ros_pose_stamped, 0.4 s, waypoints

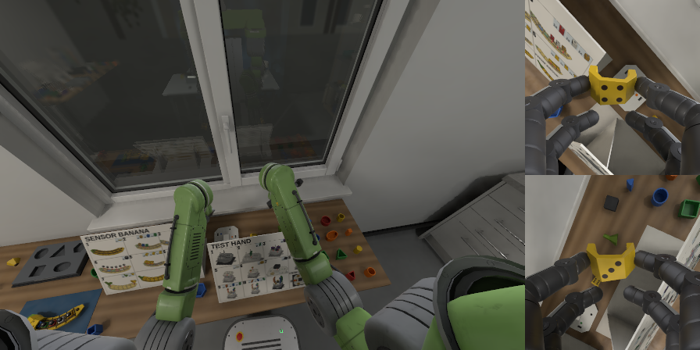R 484 -126 336, 24 -20 -95, -86 -49 -11, 38, tips 18 -27 146, 18 27 146, -18 18 144, -18 -18 144. L 469 201 322, 28 23 -93, 76 -65 7, 38, tips 19 27 147, 18 -27 147, -18 -21 145, -18 21 145. Base. Camera 113 -7 923, 68 -7 -73, -10 -100 0
right_pose: {position: {x: 0.4840, y: -0.1261, z: 0.3363}, orientation: {x: 0.850, y: -0.503, z: 0.156, w: 0.025}}
right_gripper: {position: 0.0377}
right_thumb: {thumb_x: 0.0184, thumb_y: -0.0267, thumb_z: 0.1463}
right_index: {index_x: 0.0184, index_y: 0.0270, index_z: 0.1463}
right_middle: {middle_x: -0.0184, middle_y: 0.0183, middle_z: 0.1442}
right_ring: {ring_x: -0.0184, ring_y: -0.0178, ring_z: 0.1443}
left_pose: {position: {x: 0.4686, y: 0.2006, z: 0.3223}, orientation: {x: -0.890, y: -0.415, z: -0.181, w: 0.047}}
left_gripper: {position: 0.0378}
left_thumb: {thumb_x: 0.0186, thumb_y: 0.0267, thumb_z: 0.1470}
left_index: {index_x: 0.0184, index_y: -0.0272, index_z: 0.1467}
left_middle: {middle_x: -0.0184, middle_y: -0.0209, middle_z: 0.1451}
left_ring: {ring_x: -0.0184, ring_y: 0.0212, ring_z: 0.1451}
base: {forward: 0.0000, left: 0.0000, turn_left: 0.000}

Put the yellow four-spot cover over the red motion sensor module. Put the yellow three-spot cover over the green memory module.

right_pose: {position: {x: 0.4820, y: -0.1246, z: 0.3373}, orientation: {x: 0.850, y: -0.503, z: 0.157, w: 0.025}}
right_gripper: {position: 0.0227}
right_thumb: {thumb_x: 0.0184, thumb_y: -0.0204, thumb_z: 0.1447}
right_index: {index_x: 0.0184, index_y: 0.0184, index_z: 0.1439}
right_middle: {middle_x: -0.0184, middle_y: 0.0186, middle_z: 0.1443}
right_ring: {ring_x: -0.0184, ring_y: -0.0175, ring_z: 0.1441}
left_pose: {position: {x: 0.4667, y: 0.2021, z: 0.3230}, orientation: {x: -0.890, y: -0.416, z: -0.182, w: 0.045}}
left_gripper: {position: 0.0227}
left_thumb: {thumb_x: 0.0186, thumb_y: 0.0217, thumb_z: 0.1460}
left_index: {index_x: 0.0184, index_y: -0.0212, index_z: 0.1460}
left_middle: {middle_x: -0.0184, middle_y: -0.0211, middle_z: 0.1451}
left_ring: {ring_x: -0.0184, ring_y: 0.0213, ring_z: 0.1450}
base: {forward: -0.0761, left: 0.0675, turn_left: 0.021}
